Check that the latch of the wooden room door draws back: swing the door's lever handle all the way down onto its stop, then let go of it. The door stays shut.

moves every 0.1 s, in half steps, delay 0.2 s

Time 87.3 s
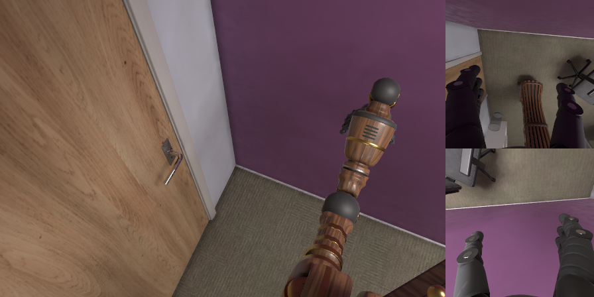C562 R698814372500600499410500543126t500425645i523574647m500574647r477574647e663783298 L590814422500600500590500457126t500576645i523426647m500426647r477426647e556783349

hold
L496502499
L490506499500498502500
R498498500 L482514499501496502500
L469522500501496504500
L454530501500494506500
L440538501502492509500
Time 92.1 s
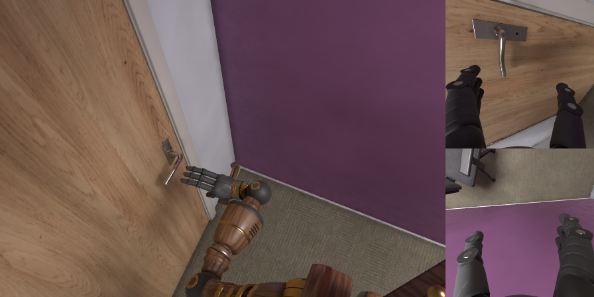C562 R697814372500600499410500543126t500425645i523574647m500574647r477574647e663783298 L451839393413539531537592486126t500576645i523426647m500426647r477426647e463799301

L445526523505502514500
L449526520505502512500
L461526517
L472528511
L485526509509500498500
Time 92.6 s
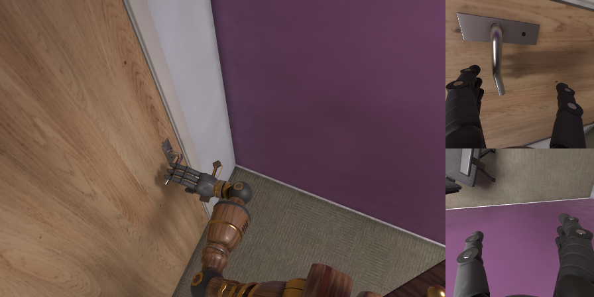C562 R698814372500600499410500543126t500425645i523574647m500574647r477574647e663783298 L434846400409526533524597491126t500576645i523426647m500426647r477426647e467801303

L498526508516500494500
L505524512521502489500
L507528512524502488500
L508530517526500486500i500505502m500504502
L510532519526500486500i500506503m500505502r500502501
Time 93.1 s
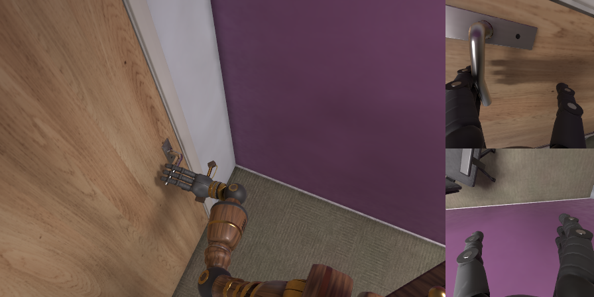C562 R698814371500600500410500543126t500425645i523574647m500574647r477574647e663783298 L430853404410525537528596504126t500576645i523422645m500422645r477424646e471804305

L510530519526500486500i500508503m500507503r500503501
L511528521524500486500i500509504m500508503
L511526523524500486500i500511505m500509504r500504502
L512526524526502486500i500512505m500510504
L514526526524502488500i500514506
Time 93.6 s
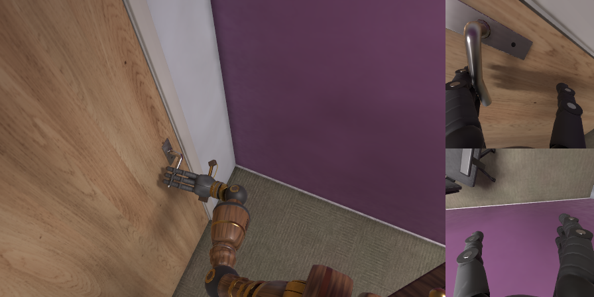C562 R698813371500600500410500543126t500425645i523574647m500574647r477574647e663783298 L433858409413525543539588528126t500576645i523420644m500422645r477425646e476807308

L514524526522500487500i500515506m500511504
L512520526519500488500i500516506r500503501
L512520524517502490500i500517507m500511505
L511518521513502491500i500518507m500511505
L512518519508502492500i500519508m500512505
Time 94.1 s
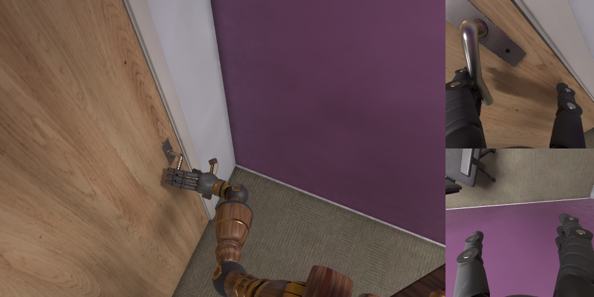C562 R698813371500600500410500543126t500425645i523574647m500574647r477574647e663783298 L435861414415524548546576545126t500576645i523420644m500424645r477426647e480808311

L510520519505500495500i500521508m500515506
L508520517503500497500i500523508m500517506r500506502
Li500525509m500518507
L509522515i500526509m500519507r500508503
Li500526509m500520507r500508503
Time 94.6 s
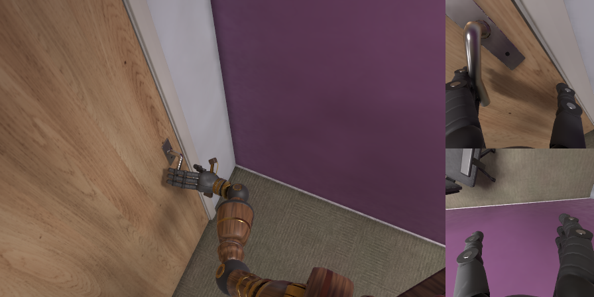C562 R698813370500600500410500543126t500425645i523574647m500574647r477574647e663783298 L436861415416522550549570552126t500576645i523420644m500421644r477423645e482808312

Li500527509m500521507r500508503
Li500528509r500509503
L507522512494502499500i500529509m500522508r500509504
L504520507490502499500i500529509r500509504
L500518500483500504500i500530509m500522508
L495514495475500508500m500521507r500507503
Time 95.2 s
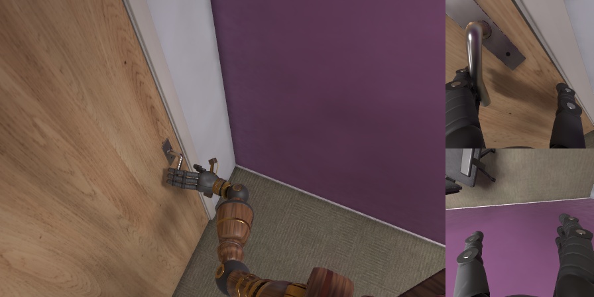C562 R698813370500600500410500543126t500425645i523574647m500574647r477574647e663783298 L435861415416522550549570551126t500576645i523422644m500423645r477425646e482808312

L491508487470502511500i500528508
L488500482466502512500i500526507r500498499
L486494482464500513500i500522506m500510503r500494498
L484490481464500513500i500518504m500505501r500494497
L484488481464500513500i500516504m500501500
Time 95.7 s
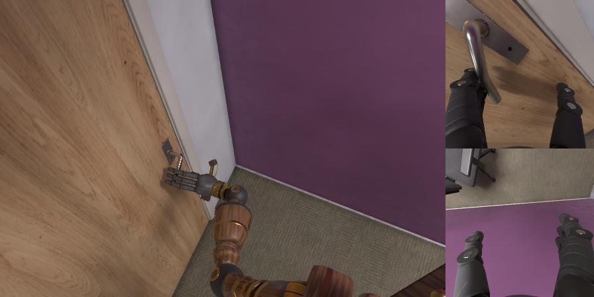C562 R698813371500600500410500543126t500425645i523574647m500574647r477574647e663783298 L434860410414524545542584535121t500576645i523433649m500437651r477432649e477807308

L486486484464500513500i500513503m500498499r500498499
L486484484464500513500i500510503m500496499
L486482484464500513500i500508502m500494498
L488480489468500510500i500507502m500494498
L490476491475498508500i500505502m500493497
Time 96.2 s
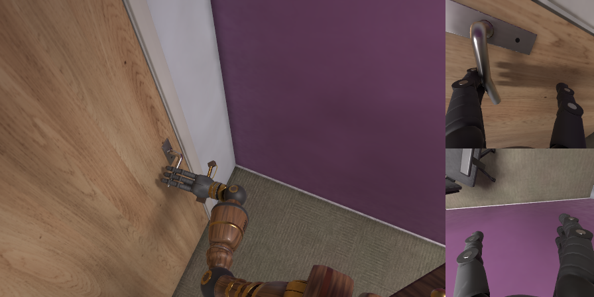C562 R698813371500600500410500543126t500425645i523574647m500574647r477574647e663783298 L430854404411524538529595508122t500576645i523435650m500436650r477426647e471804305

L495474495484498504500i500504502m500494498
L503472497i500502501m500495498
L528470489i500496498
L555474477i500490496
L576480470i500490496
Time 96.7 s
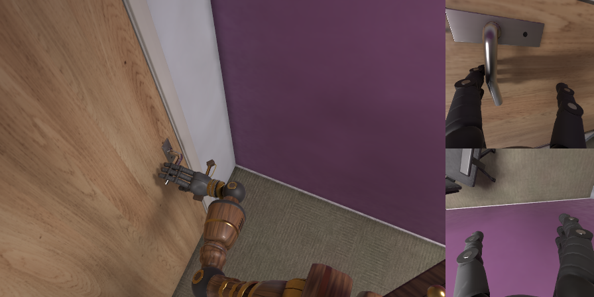C562 R697814372500600499410500543126t500425645i523574647m500574647r477574647e663783298 L429846402409524533523597492126t500575645i523437651m500428647r477426647e466800305

L585486468i500492497
L585492468
L580496471
L568498476
L554498481
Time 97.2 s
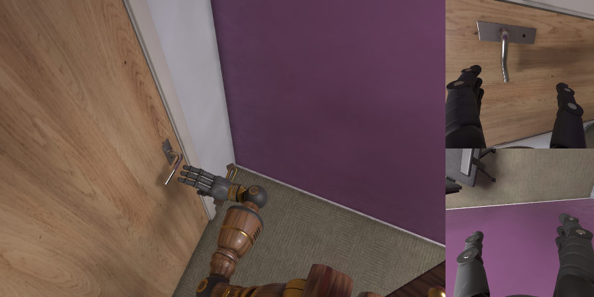C562 R698814372500600499410500543126t500425645i523574647m500574647r477574647e663783298 L449842395409525533523597492126t500576645i523427647m500426647r477426647e470805299

L537500485
L521500491
L507500496
hold
hold
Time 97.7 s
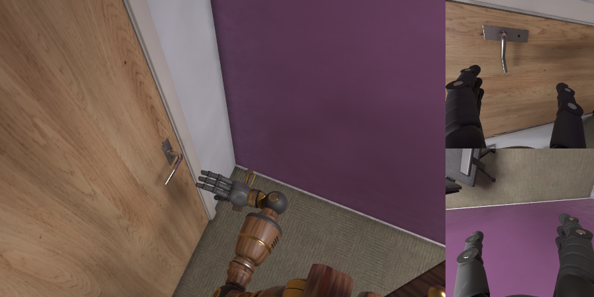C562 R698814372500600499410500543126t500425645i523574647m500574647r477574647e663783298 L462841390409525533523597492126t500576645i523426647m500426646r477426647e479812294

hold
hold
hold
L500500500
hold
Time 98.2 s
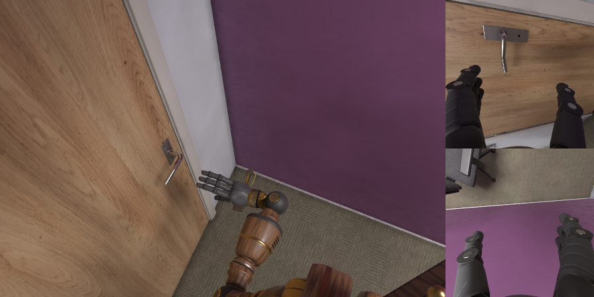C562 R698814372500600499410500543126t500425645i523574647m500574647r477574647e663783298 L462841390409524533523597492126t500576645i523426647m500426646r477426647e479812294

hold
hold
hold
hold
hold
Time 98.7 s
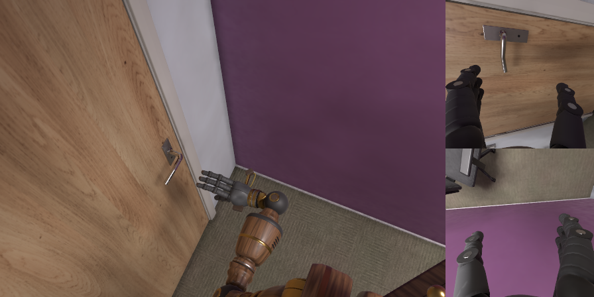C562 R698814372500600499410500543126t500425645i523574647m500574647r477574647e663783298 L462841390409524533523597492126t500576645i523426647m500426646r477426647e479812294

hold
hold
hold
hold
hold
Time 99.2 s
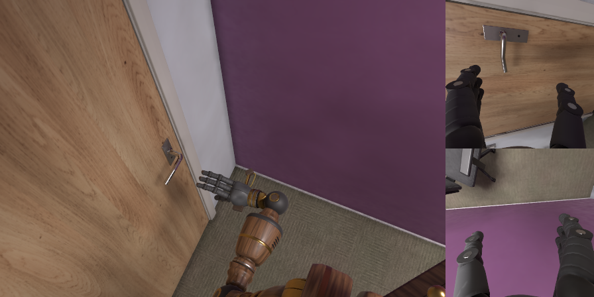C562 R698814372500600499410500543126t500425645i523574647m500574647r477574647e663783298 L462841390409524533523597492126t500576645i523426647m500426646r477426647e479812294

done
